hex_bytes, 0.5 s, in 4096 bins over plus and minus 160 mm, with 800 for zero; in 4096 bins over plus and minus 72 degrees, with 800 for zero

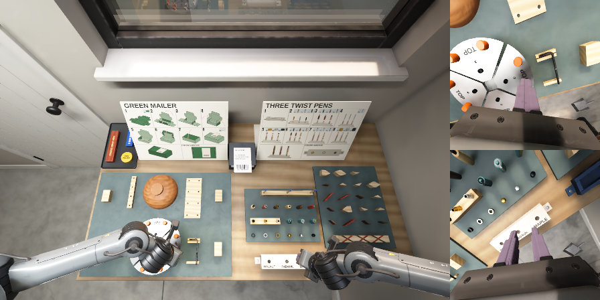R 280 831 -96, 0 100 0, 89 0 -46, 27. L -192 854 -62, 0 100 0, 87 0 -50, 0. Base. Head 0 69. Camera 1812, 0 93 36, 100 0 0

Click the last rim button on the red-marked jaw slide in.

800800800800800800B547398698EB800800800FFF800800800800800
